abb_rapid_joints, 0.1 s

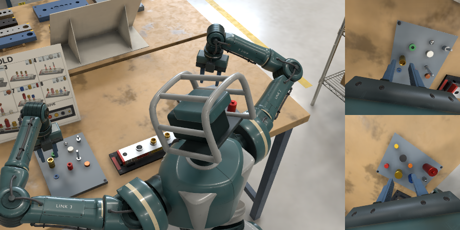R joints 125 74 -94 115 -67 113 -78, 341 -341 146, 0 0 -100, -83 -55 0, 48. L joints 114 57 -102 100 105 -96 32, 455 287 71, 0 -1 -100, -19 -98 1, 34. Torso joints 255. Base. Camera -429 535 1138, 52 -47 -72, -64 -76 3
T_ROB_R: MoveAbsJ [125.4,74.3,-93.6,115.1,-67.3,113.0,-78.5], vmax, fine, tool0;
T_ROB_R: g_MoveTo 47.9;
T_ROB_L: MoveAbsJ [114.2,56.5,-102.0,100.0,104.6,-95.7,31.6], vmax, fine, tool0;
T_ROB_L: g_MoveTo 33.9;
Set_torso [255.3];
Set_base [0.0,0.0,0.0];

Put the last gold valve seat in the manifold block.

T_ROB_L: MoveAbsJ [114.0,56.5,-102.1,100.1,104.3,-95.3,31.7], vmax, fine, tool0;
Set_base [-0.1,0.0,0.0];
